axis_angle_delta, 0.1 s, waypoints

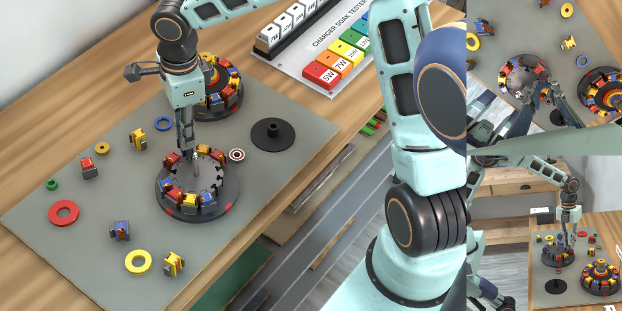R 512 12 109, -1 1 -100, 87 -49 -2, 19. Base. Camera -117 623 1106, 41 -49 -77, -77 -64 0

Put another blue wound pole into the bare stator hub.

position: 0.0 0.0 -1.0; rotation: -0.77 -0.63 0.11 0.3; gripper: 0.0
base: 0.0 0.1 0.0
